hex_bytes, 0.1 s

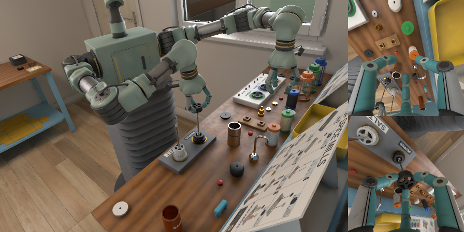R 35 479 761, 13 97 21, 51 -24 83, 38, tips 0 -27 146, 24 13 146, -23 12 146. L 343 445 775, 0 100 0, 85 0 -52, 47, tips 0 32 146, 27 -16 147, -27 -16 147. Base. Camera 680, -6 56 82, 99 11 0

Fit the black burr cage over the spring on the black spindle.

8067F5824800800800D65800800800800800800800800800800800800800800800AB9800800800800800800800800800800800800
